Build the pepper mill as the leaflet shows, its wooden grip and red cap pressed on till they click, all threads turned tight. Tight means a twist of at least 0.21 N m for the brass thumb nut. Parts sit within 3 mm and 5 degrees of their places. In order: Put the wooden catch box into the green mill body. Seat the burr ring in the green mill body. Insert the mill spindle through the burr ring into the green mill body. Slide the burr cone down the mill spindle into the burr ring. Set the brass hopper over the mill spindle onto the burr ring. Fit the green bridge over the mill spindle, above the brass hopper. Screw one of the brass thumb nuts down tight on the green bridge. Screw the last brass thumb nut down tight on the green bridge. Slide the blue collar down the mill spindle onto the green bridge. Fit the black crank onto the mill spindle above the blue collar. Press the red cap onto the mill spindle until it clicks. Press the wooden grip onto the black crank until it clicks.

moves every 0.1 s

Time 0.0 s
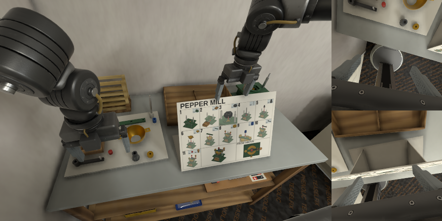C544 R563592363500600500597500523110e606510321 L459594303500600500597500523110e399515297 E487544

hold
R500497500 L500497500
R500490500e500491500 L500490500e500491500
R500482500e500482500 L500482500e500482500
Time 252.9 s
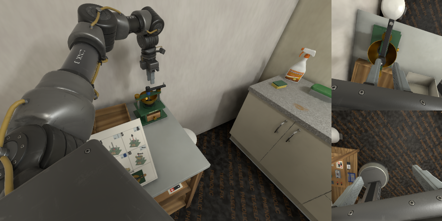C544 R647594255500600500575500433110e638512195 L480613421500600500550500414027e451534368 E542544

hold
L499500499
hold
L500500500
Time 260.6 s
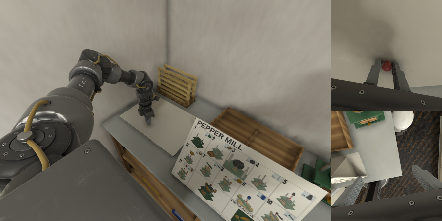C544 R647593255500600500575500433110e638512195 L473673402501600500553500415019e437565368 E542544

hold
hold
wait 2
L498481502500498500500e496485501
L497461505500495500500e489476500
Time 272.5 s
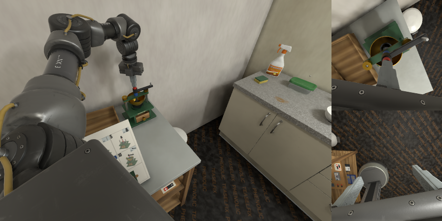C544 R647594255500600500575500433110e638512197 L457618421500600502599500484000e431539368 E542544

L499516501
L499512501
L499507501
L499501501
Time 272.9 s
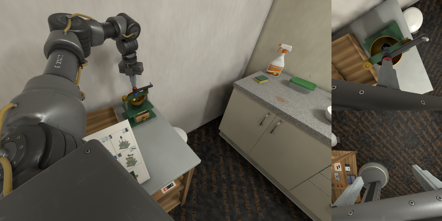C544 R647593255500600500575500433110e638512196 L457618420500600501599500484000e431538367 E542544

L500496500e500494499
L500495500
hold
hold
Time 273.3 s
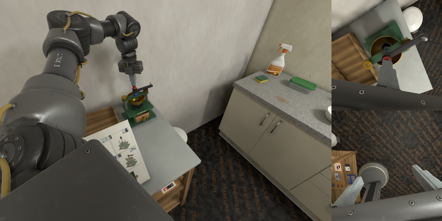C544 R647593255500600500575500433110e638512195 L457617420500600500599500484000e431537366 E542544

hold
hold
hold
hold
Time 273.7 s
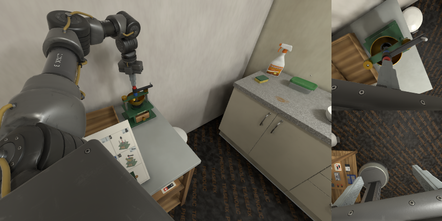C544 R647593255500600500575500433110e638512195 L457617420500600500599500484000e431537366 E542544

L500500500
hold
hold
hold
L500501500500500500536
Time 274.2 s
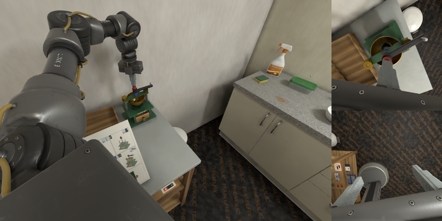C544 R647593255500600500575500433110e638512195 L457617420500600500599500484000e431537366 E542544

hold
hold
hold
hold
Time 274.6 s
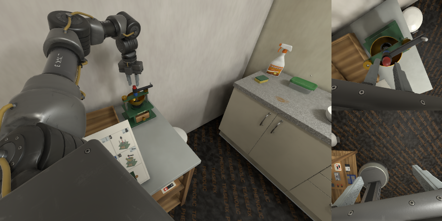C544 R647593255500600500575500433110e638512195 L457617420500600500599500484030e431537366 E542544

hold
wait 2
L500504500
L500513500
L499515500500500500464
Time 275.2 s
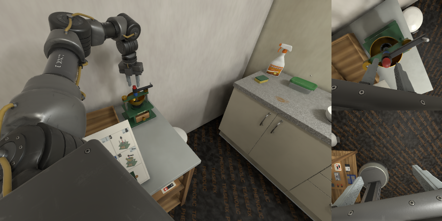C544 R647593255500600500575500433110e638512195 L457619420500600500599500484036e431538366 E542544

hold
L500501500
hold
hold
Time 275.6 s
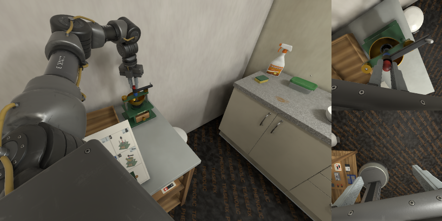C544 R647593255500600500575500433110e638512195 L457622420500600500599500484018e431539366 E542544

hold
L500498499
L500495499
L500494500
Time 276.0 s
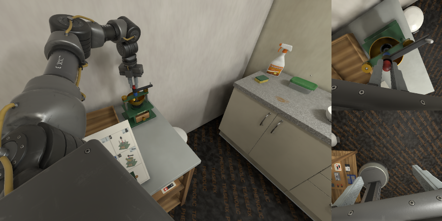C544 R647593255500600500575500433110e638512195 L457621420500600500599500484018e431539366 E542544

hold
hold
hold
L500501500
L500503500
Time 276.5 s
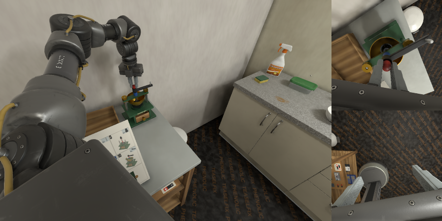C544 R647593255500600500575500433110e638512195 L457621420500600500599500484018e431539366 E542544

L500503499
L500501499500500500515
hold
hold
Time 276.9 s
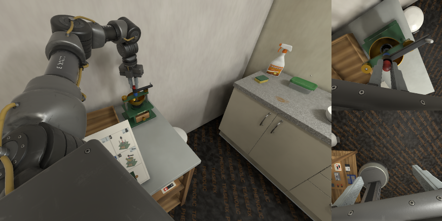C544 R647593255500600500575500433110e638512195 L457622420500600500599500484022e431540366 E542544

hold
hold
hold
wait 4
L500489499
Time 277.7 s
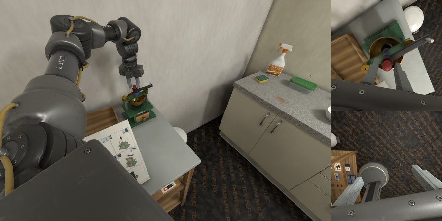C544 R647593255500600500575500433110e638512195 L457622420500600500599500484033e431540366 E542544

L500478499
L501474500
L501478500500501500500
L500487500
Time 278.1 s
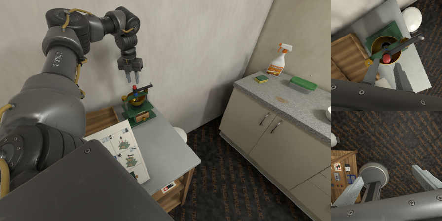C544 R647593255500600500575500433110e638512195 L457613420500600500599500483033e432535366 E542544

hold
hold
hold
B500500499
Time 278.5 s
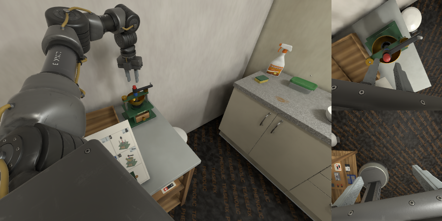C544 R647593255500600500575500433110e638512195 L457611420500600500599500483033e432535365 E542544

B497500493
B491500481
R500500498 L501499498 B484500466
B478501454
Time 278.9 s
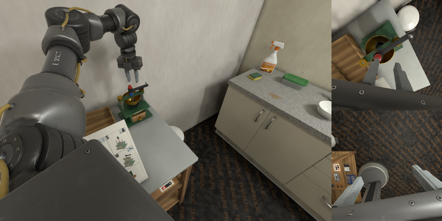C544 R647594254500600499575500433110e638512194 L457612419500600500599500483033e431535364 E542544

R500499495 L501497496 B473501443
R500499495 L501498498501501500500 B470502436
L500499500 B467502431
L500500500 B466502428
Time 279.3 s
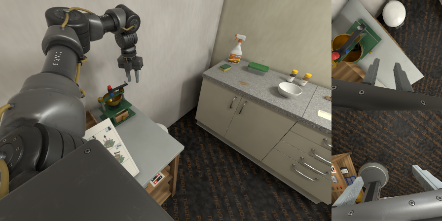C544 R647594254500600500575500433110e637512195 L457611420500600500598500482033e431535366 E542544

B465502427
B466502428
B468502433
B471502439
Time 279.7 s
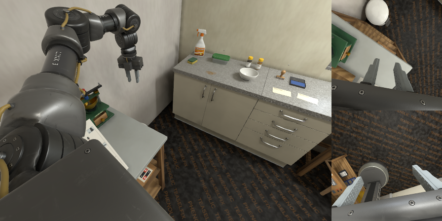C544 R647593254500600500575500433110e638512195 L458611420500600500598500482033e432535366 E542544

B476501450
B482501462
R499500503 L498502502 B488501475
R500500504 B494501488
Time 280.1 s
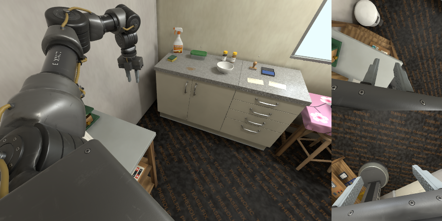C544 R647593254500600500575500433110e638512195 L458611420500600501598500482033e432535366 E542544

R500501504 L498501502 B498501500
B500501509
B500501516
B500501523
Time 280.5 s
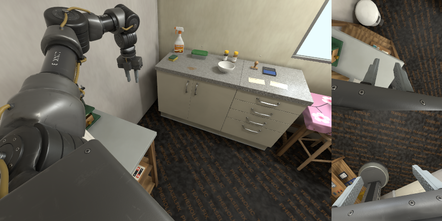C544 R647594255500600500575500433110e638512195 L457611420500600500598500482033e431535365 E542544

R499499500 L498500499500499499500 B500501531
B500500538
B500500544
R499499501 B500500550
